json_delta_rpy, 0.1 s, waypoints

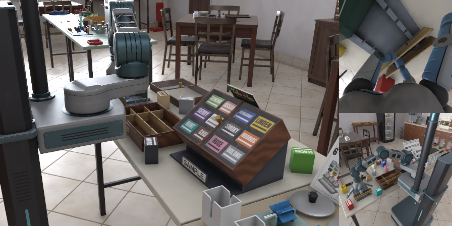R 327 529 47, 1 0 -100, -100 0 -1, 0, tips 0 -8 157, 123 0 139, 0 9 157, -126 0 136. Base. Camera -165 -1065 594, 40 84 -37, 90 -43 1

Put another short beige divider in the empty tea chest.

{"arm": {"position": {"x": 0.7, "y": 0.0, "z": 0.7}, "rotation": {"roll": -0.3, "pitch": 0.6, "yaw": -0.2}, "thumb": {"thumb_x": 0.0, "thumb_y": 16.7, "thumb_z": -10.9}, "index": {"index_x": 1.7, "index_y": 0.0, "index_z": -1.7}, "middle": {"middle_x": 0.0, "middle_y": -27.5, "middle_z": -20.0}, "ring": {"ring_x": -0.4, "ring_y": 0.0, "ring_z": -0.3}}}
